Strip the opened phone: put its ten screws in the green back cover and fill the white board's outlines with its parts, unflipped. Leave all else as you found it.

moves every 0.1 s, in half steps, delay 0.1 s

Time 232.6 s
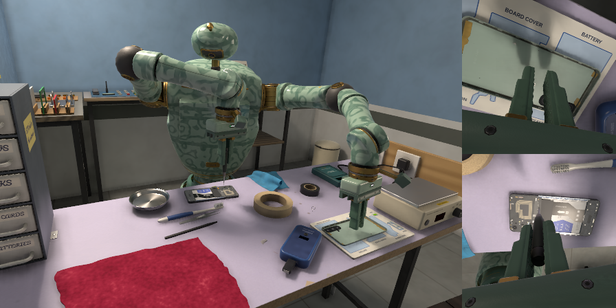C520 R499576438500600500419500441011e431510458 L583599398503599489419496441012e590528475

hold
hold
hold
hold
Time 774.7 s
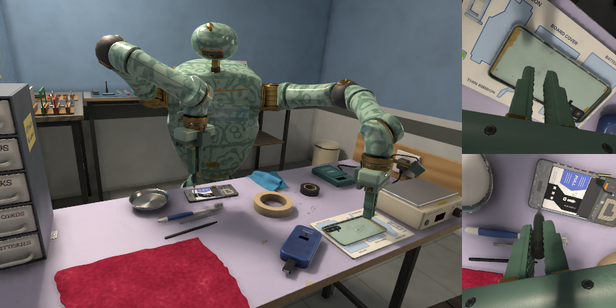C520 R478581432501600500575500567011e416503462 L592595403503600491433495426012e596527480

R500498500500616500500
R501498501499618499500
R500500503499616499500
R499500501500616500500
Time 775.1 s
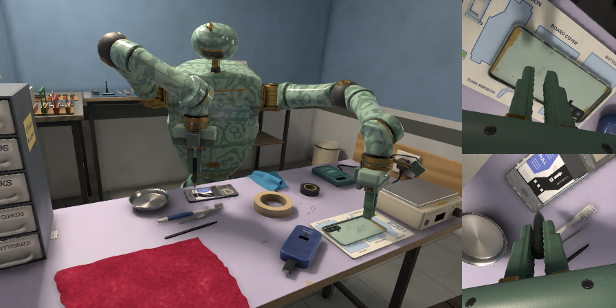C520 R478581432500600500599500485011e417502463 L592595403503600491433495426012e596527480

R500498500500616500500
R500498500497616500500e510486508
R500498500497618500500
R500498500499618499500
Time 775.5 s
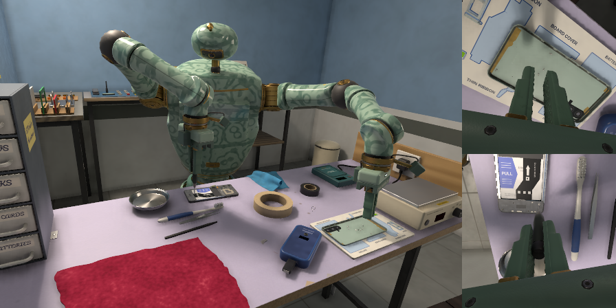C520 R478581432500600500551500414011e418500463 L592595403503600491433495426012e596527480

R499498501499616499500
R499498501500616500500
R499498501499610499500
R500500500499568499500e508490506
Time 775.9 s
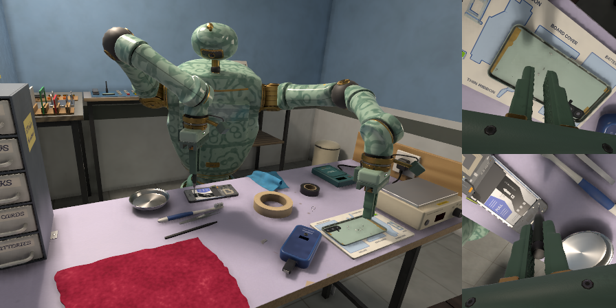C520 R478581432500600500467500406011e420498465 L592595403503600491433495426012e596527480

hold
R501498501500504500500
R499498501
R499498501
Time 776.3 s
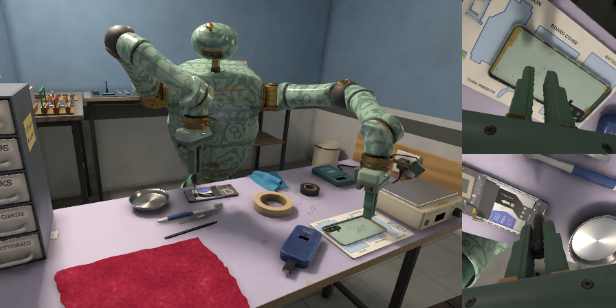C520 R478581431500600500448500414011e421497465 L592595403503600491433495426012e596527480

hold
R500504503
R500510503
R500510503
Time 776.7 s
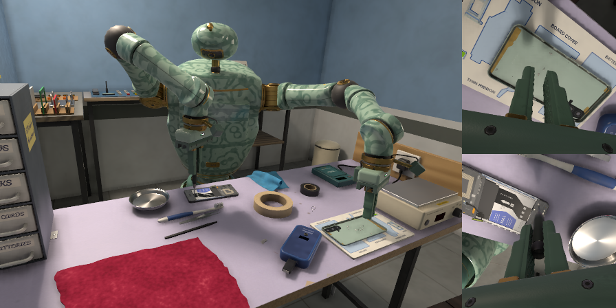C520 R478582432500600500448500414011e421497465 L592595403503600491433495426012e596527480

R500506500
R500502500
hold
hold
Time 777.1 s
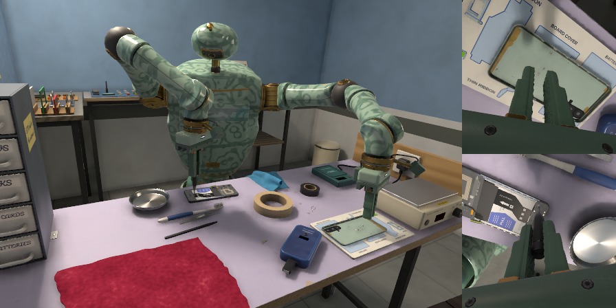C520 R478583432500600500448500414011e422498465 L592595403503600491433495426012e596527480

R500496503
hold
R500496500
R500498500
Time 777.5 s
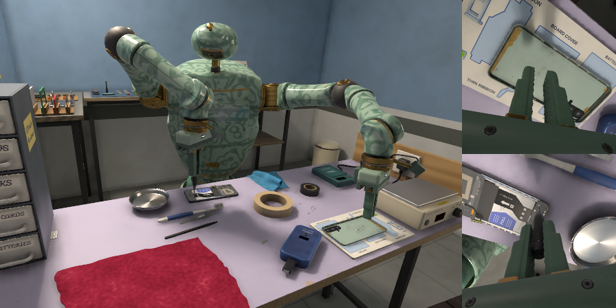C520 R478583432500600500448500414011e422497465 L592595403503600491433495426012e596527480

R499502501
hold
R500502500
R501500501
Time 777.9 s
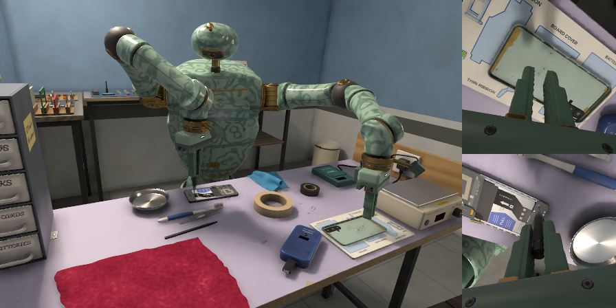C520 R478583432500600500448500414011e421498465 L592595403503600491433495426012e596527480

hold
hold
R500502500500484500500
R500502500500464500500
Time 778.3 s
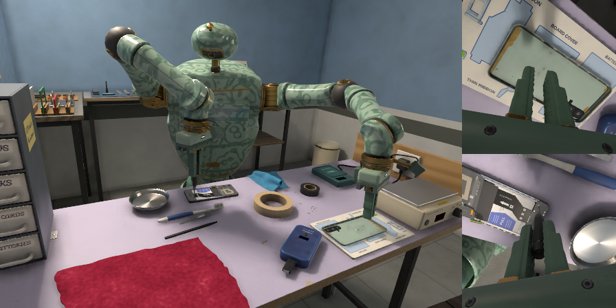C520 R478583432500600500450500414011e422497465 L592595403503600491433495426012e596527480

R500502500501444499500
R501502501501426499500
R501502501500410500500
R500502503500396500500
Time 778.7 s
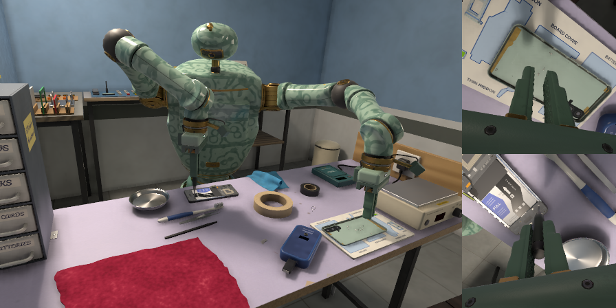C520 R478583432500600500494500400011e421499464 L592595403503600491433495426012e596527480

R500502503503390500500
R500502503503390500500
R500502503503390500500
R500502503503390500500
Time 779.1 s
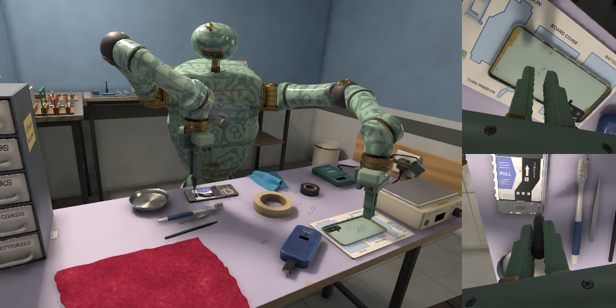C520 R478583432500600500569500427011e419501463 L592595403503600491433495426012e596527480

R500502503503388500500
R498502504500390500500e494506497
R498502504500390500500
R500502503501388501500
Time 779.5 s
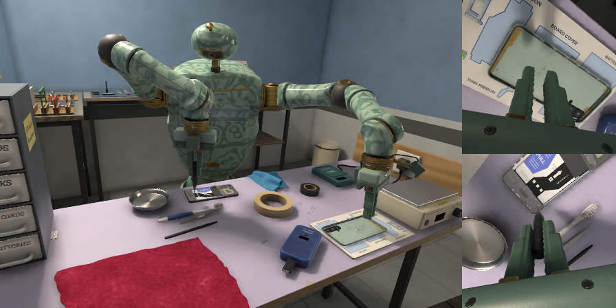C520 R478583432500600499600500502011e418503462 L592595403503600491433495426012e596527480

R499502501504390502500
R499502501503390500500
R497502503501390501500
R497502503501390501500
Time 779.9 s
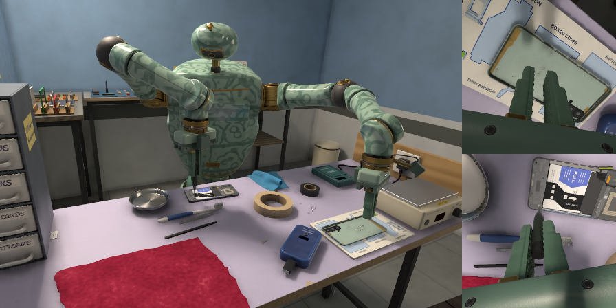C520 R478583432500600500566500575011e416504461 L592595403503600491433495426012e596527480

R499502501501390501500e501502499
R497502500501390501500
R497502500501388501500
R497502500501390501500
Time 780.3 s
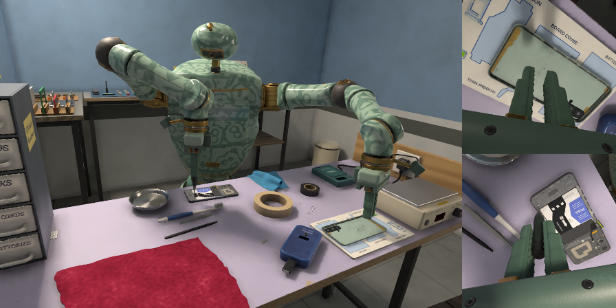C520 R478583432500600500489500599011e416505461 L592595404503600491433495426012e596527480

R499502499501390501500
R499502499500390503500
R500502500499390501500
R500502500500390500500
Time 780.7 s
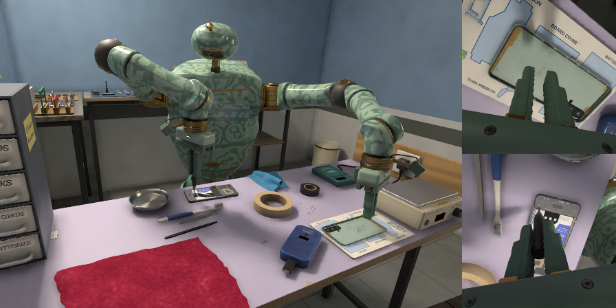C520 R478583432500600500419500559011e415506460 L592595403503600491433495426012e596527480

R500502500501390501500
R500502500501388501500e501502499
R500502500500388500500
R500502500500398500500
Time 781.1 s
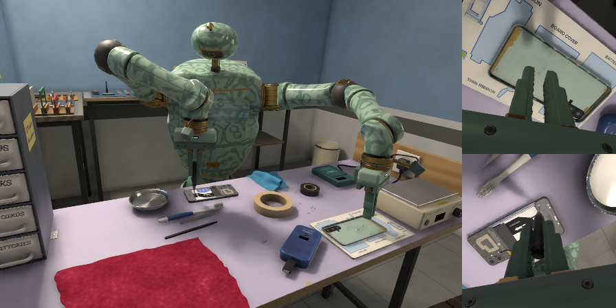C520 R478583432500600500402500480011e415507460 L592595403503600491433495426012e596527480

R500502500500436500500
hold
hold
hold
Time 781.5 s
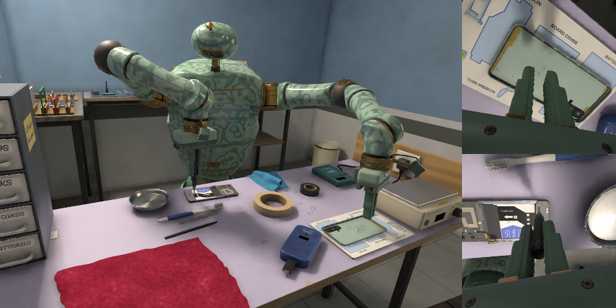C520 R478583432500600500417500444011e415507460 L592595403503600491433495426012e596527480

R500496500
R499492501
R499490501500512500500
R499490501500532500500
R500492500499566499500e504490504
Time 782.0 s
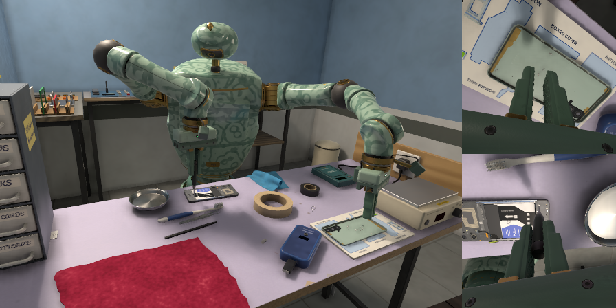C520 R478582432500600500415500447011e415507460 L592595403503600491433495426012e596527480

R499494501499598499500
R500496503499612499500
R500496503499616499500
R500498503499616499500
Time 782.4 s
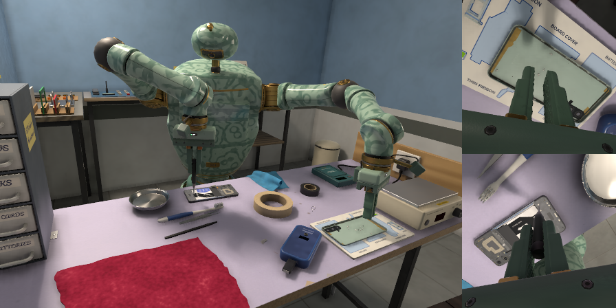C520 R478581431500600500401500510011e415505461 L592595403503600491433495426012e596527480

R499500501499616499500
R499500501499616499500e501492504
R500498503499614499500
R500498503499616499500
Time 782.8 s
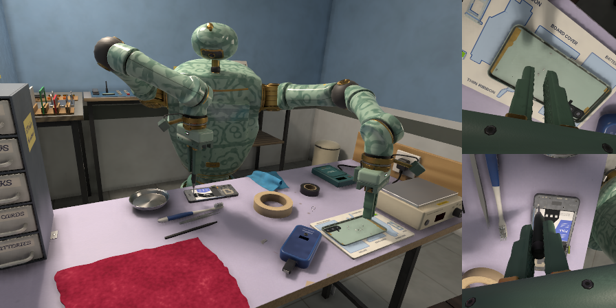C520 R478581432500600500445500583011e415504461 L592595403503600491433495426012e596527480

R500498503499616499500
R501498501499616499500
R501500501500616500500
R500500500499616499500e507490505
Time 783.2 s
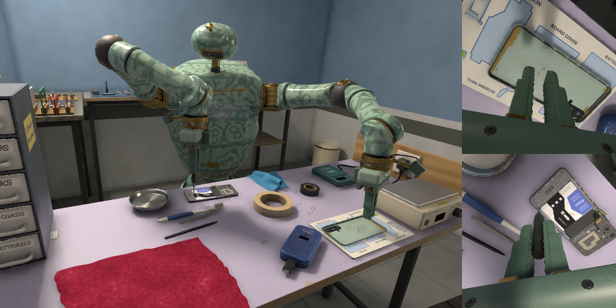C520 R478581432500600500528500596011e416503462 L592595403503600491433495426012e596527480

R500498500499616499500
R500496503499616499500
R500500503499616499500
R500500500499616499500
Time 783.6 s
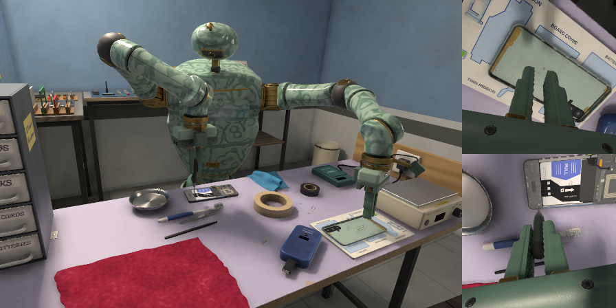C520 R478581432500600500592500539011e417502463 L592595403503600491433495426012e596527480

R500498500500614500500e511488506
R500498500500616500500
R501498501499616499500
R500498500499616499500
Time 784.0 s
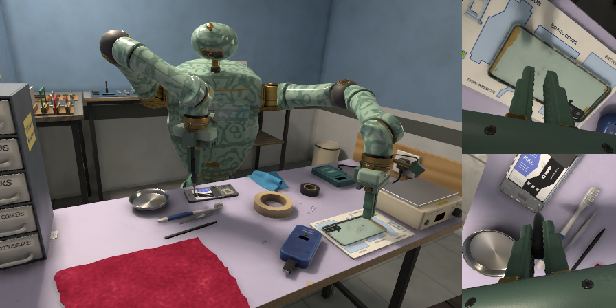C520 R478581432500600500589500454011e419500464 L592595403503600491433495426012e596527480

R499498501500616500500
R499498501500616500500
R500498500499616499500e499502499
R500500500499616499500
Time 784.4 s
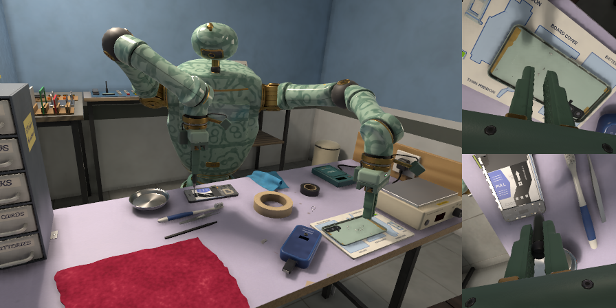C520 R478581432500600501521501402011e420498465 L592595403503600491433495426012e596527480

R499500501499608499500
R500498500500566500500
R500498503500522500500
hold
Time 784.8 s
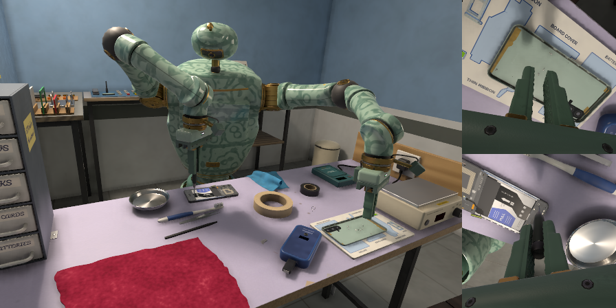C520 R478581431500600500452500412011e420498465 L592595403503600491433495426012e596527480

R499498501
R500498500500500500500
R500504500
R500510503
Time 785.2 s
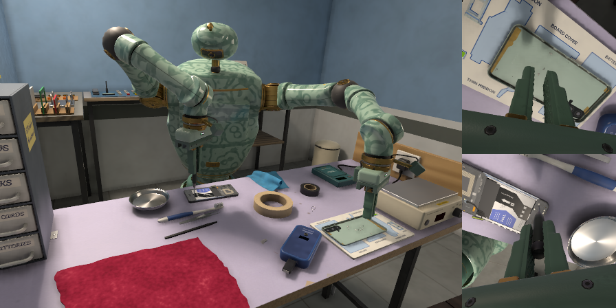C520 R478581431500600500450500413011e420498465 L592595403503600491433495426012e596527480

R500510503
R499506501
R499502501
hold
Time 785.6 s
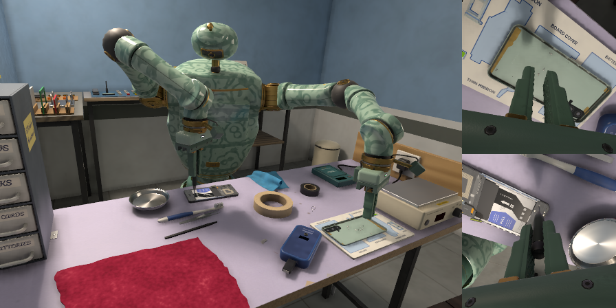C520 R478583432500600500450500413011e420499464 L592595403503600491433495426012e596527480

hold
R501502501499484501500
R501502501500464500500
R500502500500444500500
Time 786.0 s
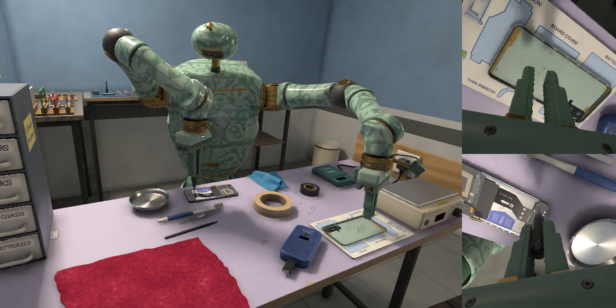C520 R478583432500600500454500411011e420499464 L592595403503600491433495426012e596527480

R500502500500426500500
R501502501500410500500
R501502501501396501500
R501502501501390501500
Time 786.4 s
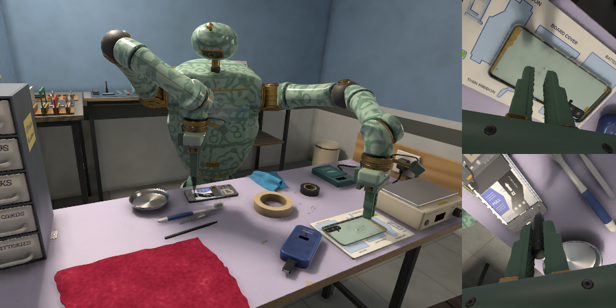C520 R478583432500600500505500400011e419500463 L592595403503600491433495426012e596527480

R500502503501390499500
R500502503501390499500
R500502503503390500500
R500502503501388501500
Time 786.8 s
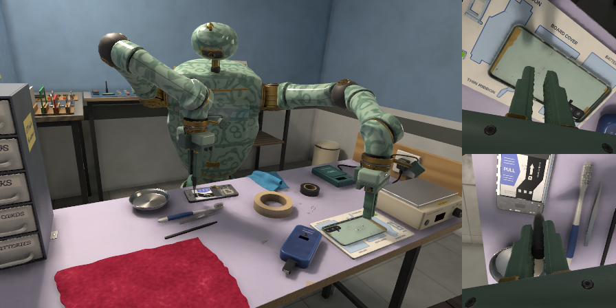C520 R478583432500600500577500436011e418502462 L592595403503600491433495426012e596527480

R500502503501390501500
R500502503501390501500
R500502503503390500500
R499502501503390500500e496504498
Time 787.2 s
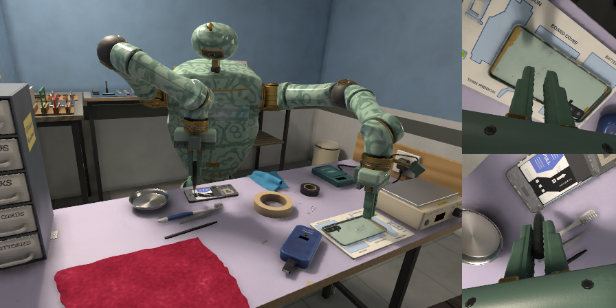C520 R478583432500600499599500513011e417504461 L592595403503600491433495426012e596527480

R497502503503390500500
R497502503501388501500
R499502501501390501500
R499502501501390501500
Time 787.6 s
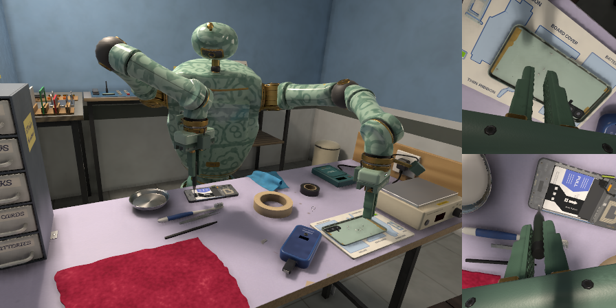C520 R478583432500600500557500582011e416505461 L592595404503600491433495426012e596527480

R499502501501390501500
R499502501501390501500
R499502501501390501500
R499502501501390501500
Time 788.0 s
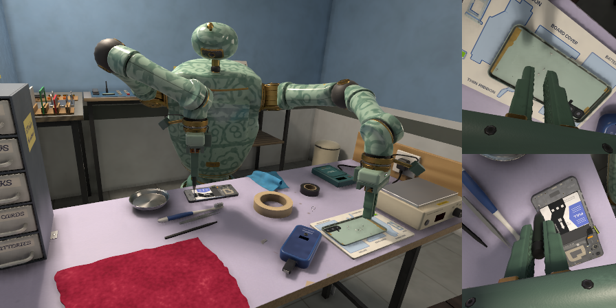C520 R478583432500600500478500598011e415506460 L592595403503600491433495426012e596527480

R499502501500390503500e506498500
R500502500500390503500
R499502499501390501500
R499502499501390501500
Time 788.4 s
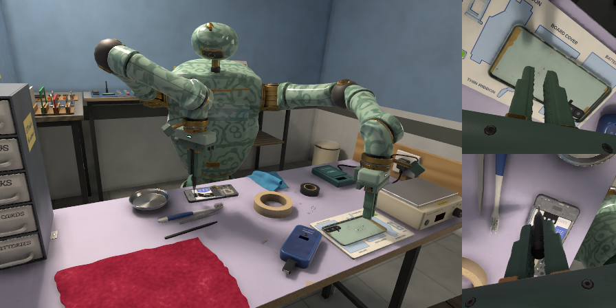C520 R478583432500600500413500550011e415506460 L592595404503600491433495426012e596527480

R500502500500390500500
R500502500499390501500
R500502500499396501500
R500502500500436500500
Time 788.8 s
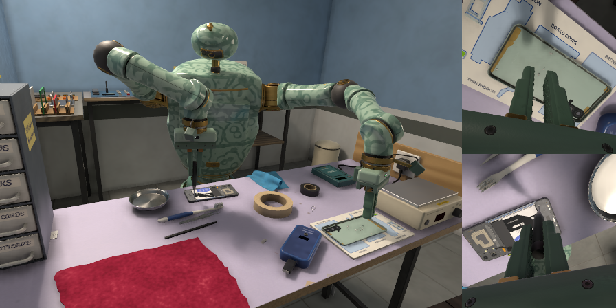C520 R478583432500600500405500470011e415507460 L592595404503600491433495426012e596527480

R500502500500478500500
hold
hold
R500496500
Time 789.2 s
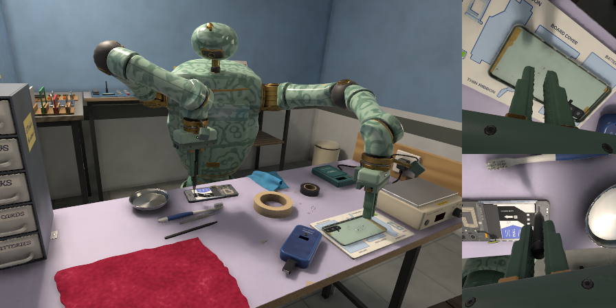C520 R478583432500600500417500444011e415507460 L592595403503600491433495426012e596527480

R500492500
R499490501500512500500
R500490503500532500500
R500492503499566499500e503488506
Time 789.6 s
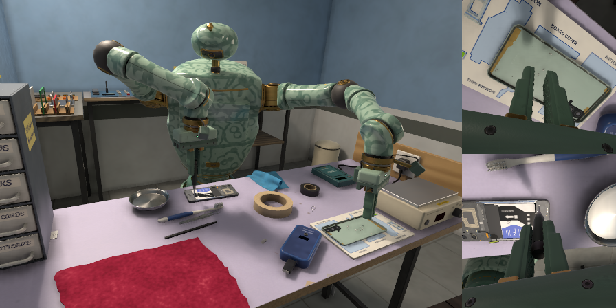C520 R478582432500600500415500447011e415507460 L592595403503600491433495426012e596527480

R499494501499598499500
R499496501499612499500
R500496500499616499500
R500498503499616499500
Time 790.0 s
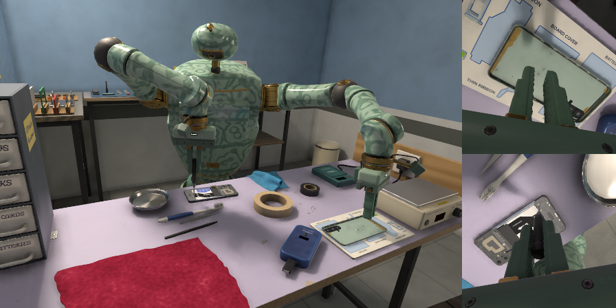C520 R478581432500600500401500510011e415505461 L592595403503600491433495426012e596527480

R500500503499614499500
R499500501499616499500
R499498501499616499500
R500498503499616499500e504490504
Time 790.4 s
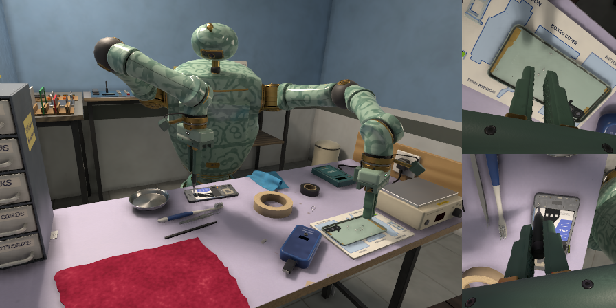C520 R478581432500600500444500583011e415505461 L592595403503600491433495426012e596527480

R501500501500616500500
R501498501500616500500
R500500503499616499500 L500500500
R499498501499616499500
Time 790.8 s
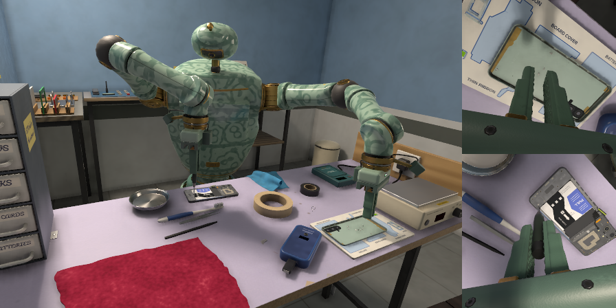C520 R478581432500600500528500596011e416504462 L592595404503600491433495426012e596527480

R499498501499616499500e507490505
R501498501497616500500
R501498501497616500500
R501498501499616499500
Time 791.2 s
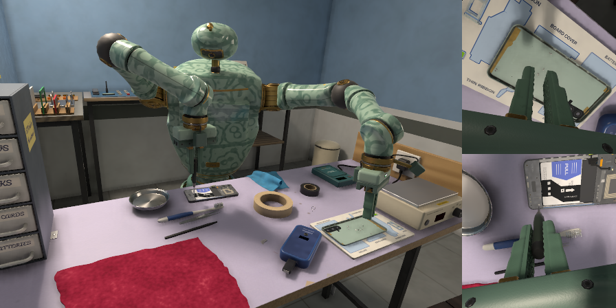C520 R478581432500600500592500539011e417502463 L592595403503600491433495426012e596527480

R500500500499616499500
R500500500500616500500
R500498500499616499500
R499498501499616499500e508488506
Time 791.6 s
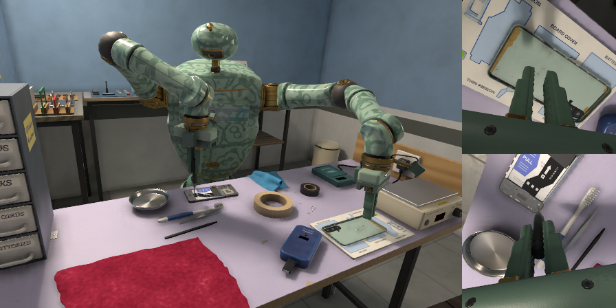C520 R478581432500600500589500454011e418501463 L592595403503600491433495426012e596527480

R499498501499616499500
R500498500499614499500
R500498500499616499500
R499498501499616499500
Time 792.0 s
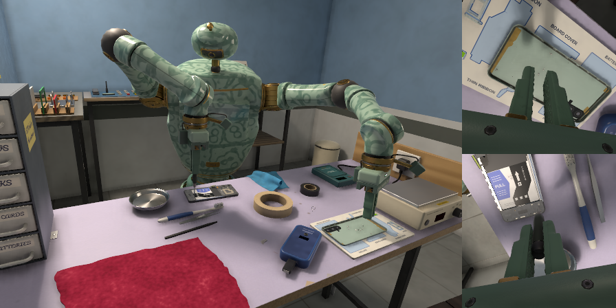C520 R478581432500600500522500402011e419499464 L592595403503600491433495426012e596527480

R500498503500608500500
R499498501500568500500
R500498500
hold
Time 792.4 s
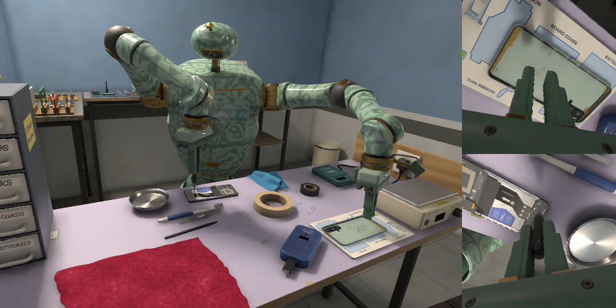C520 R478581432500600500451500413011e421497465 L592595403503600491433495426012e596527480

hold
R499504501500500500500
R499510501
R500510503
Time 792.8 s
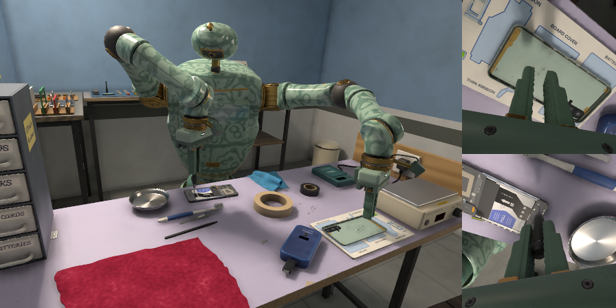C520 R478581432500600500450500413011e421497465 L592595403503600491433495426012e596527480

R500506503
hold
R499500501
hold
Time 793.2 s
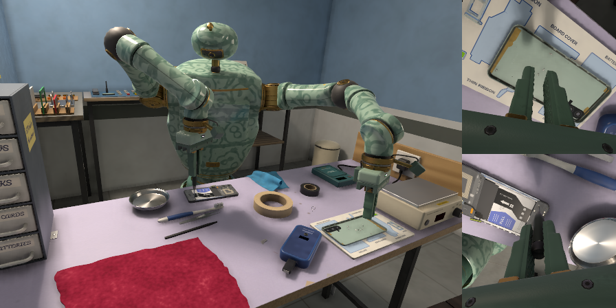C520 R478583432500600500450500413011e421498465 L592595403503600491433495426012e596527480

hold
R501502501500484500500
R501502501500464500500
R500502503500444500500
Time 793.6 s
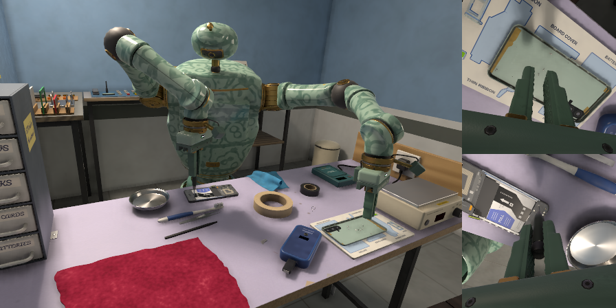C520 R478583432500600500458500409011e421498464 L592595403503600491433495426012e596527480

R500502503501428499500
R501502501503410500500e496508496
R501502501503396500500
R500502503501390501500
